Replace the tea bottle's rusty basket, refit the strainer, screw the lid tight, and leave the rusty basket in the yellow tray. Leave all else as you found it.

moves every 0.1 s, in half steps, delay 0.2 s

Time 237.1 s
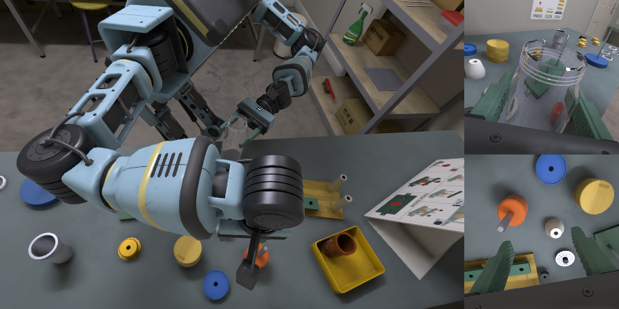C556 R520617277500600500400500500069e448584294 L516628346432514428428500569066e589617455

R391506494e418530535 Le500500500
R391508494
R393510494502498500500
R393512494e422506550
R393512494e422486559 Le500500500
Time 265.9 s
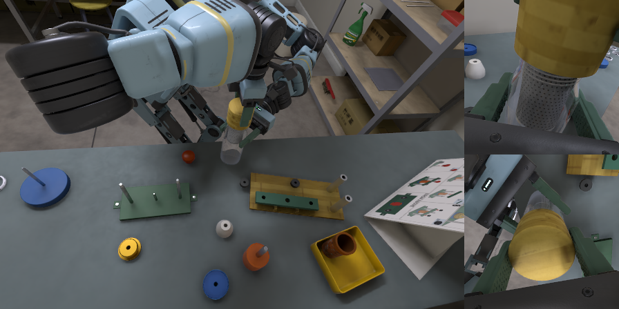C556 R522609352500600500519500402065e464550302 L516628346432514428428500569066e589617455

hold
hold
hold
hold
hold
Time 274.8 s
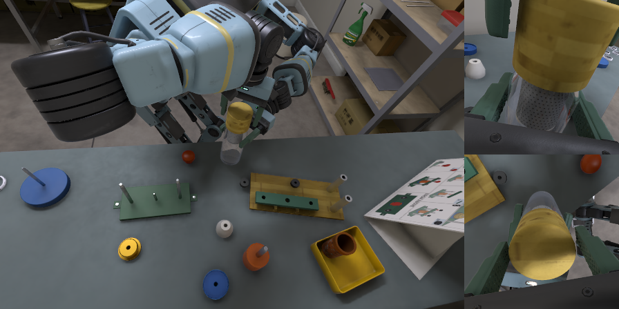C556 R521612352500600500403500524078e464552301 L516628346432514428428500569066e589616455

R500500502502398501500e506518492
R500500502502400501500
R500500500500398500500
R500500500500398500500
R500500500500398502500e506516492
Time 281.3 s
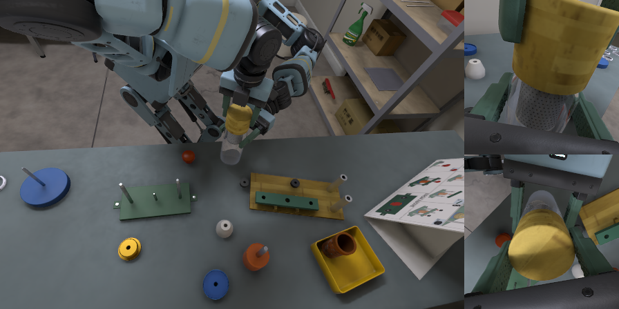C556 R521613352501600501593500464065e458531316 L516628346432514428428500569066e589617455

R500500500498520500500
R500500498500512500500
hold
hold
hold
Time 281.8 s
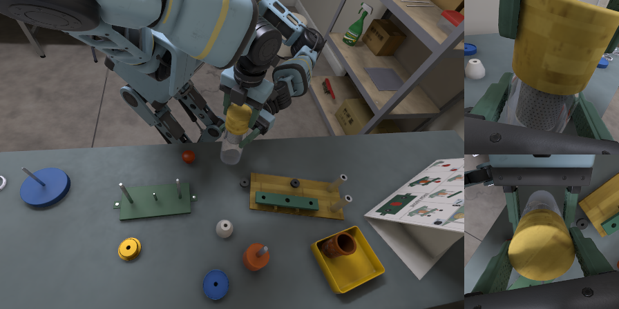C556 R521613352501600501586500449065e458528318 L516628346432514428428500569066e589617455

R500500500498508500500
R500500500498518500500
R500500498500522500500
R500500498500522500500
R500500498498522500500
R500500500498520500500
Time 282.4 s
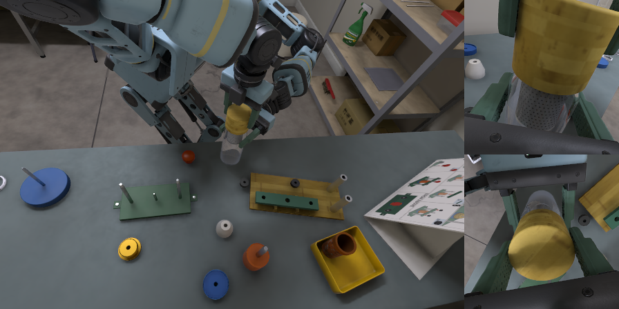C556 R521613352501600501580500440065e458527320 L516628346432514428428500569066e589617455

R500500498498514500500
R500500500500498500500 L500500500500498500500
hold
hold
hold
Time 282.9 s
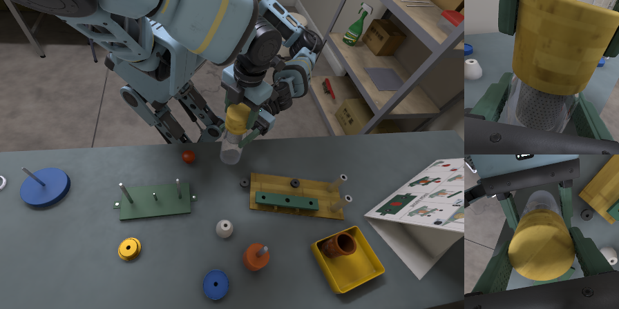C556 R521613352500600501574500433065e458526321 L516628346430514430429500571066e589618455

hold
R500500500500510500500
R500500500500518500500
R501500498500516500500 L501500498500498500500
R501500498
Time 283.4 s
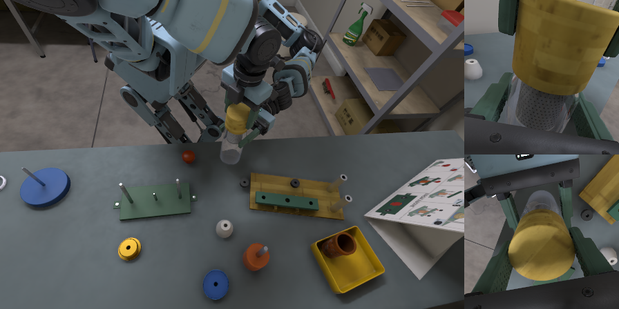C556 R521613352500600501573500431065e458525322 L516628347429514431430500571066e589618455

hold
hold
R502500500500510500522
hold
hold
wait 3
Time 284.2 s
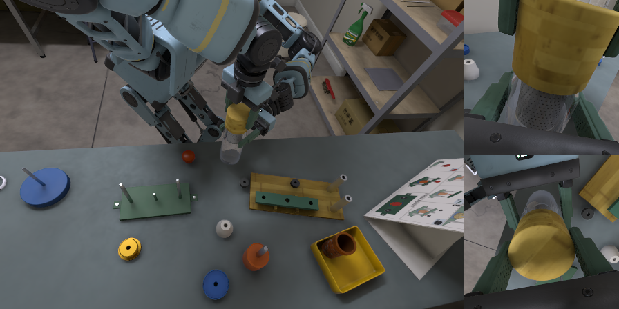C556 R521613352500600501571500430066e458525322 L516628347428514432431500573066e588620455

hold
hold
hold
hold
R498484500 L500500500500500500539
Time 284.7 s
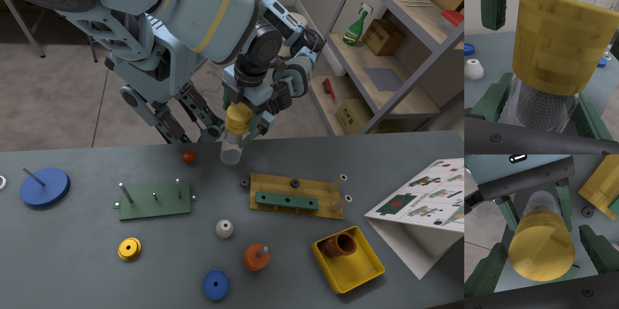C556 R521613352500600501568500427087e458525323 L516628346431514429429500570066e589618455

R498466500
R500444500
R500428500
R500422502e473498509
R500426502e479498507 L500500502
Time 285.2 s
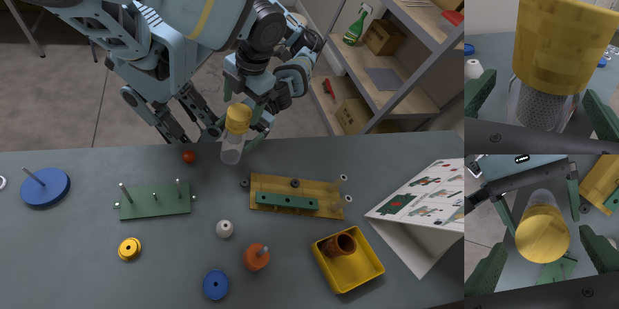C556 R521604352500600501568500427087e454524324 L516628346431514429429500570105e589618455

R500444500 L511498512
R500462500 L522494523
R502482500 L536488536
L545482547
R500500500 L548474550
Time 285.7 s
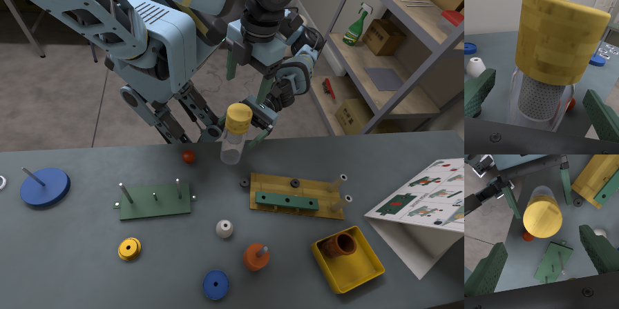C556 R521588352501600500568500427087e449523326 L519627350431514430429500570105e590618458

L545468548
L542460545
L539458542
L530464530
L519474520
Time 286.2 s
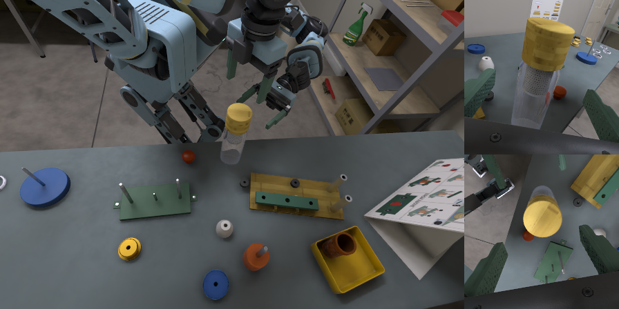C556 R521588352500600501568500427087e449523326 L531620362431514429429500570105e596614474

L509488510
hold
hold
hold
hold
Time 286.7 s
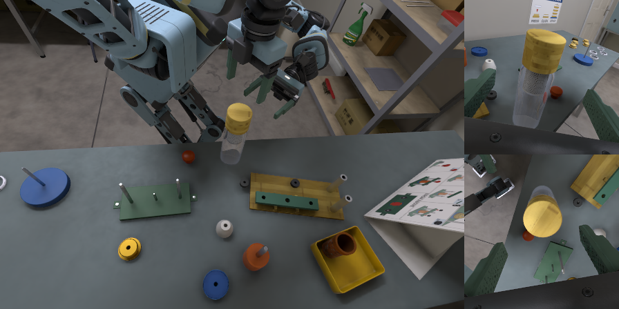C556 R521588352500600501568500427087e449523326 L536614367431514429429500570105e598612480

hold
hold
hold
hold
hold
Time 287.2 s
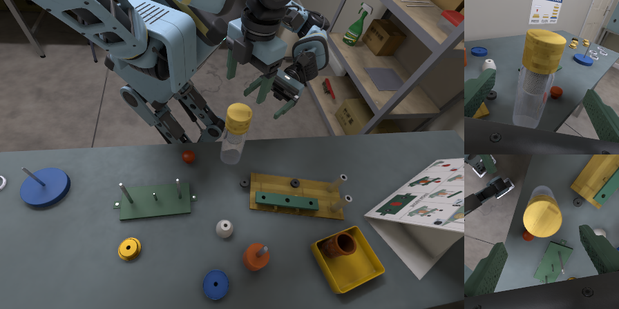C556 R521588352500600500568500427087e449523326 L536614367431514429429500570105e598612480

done
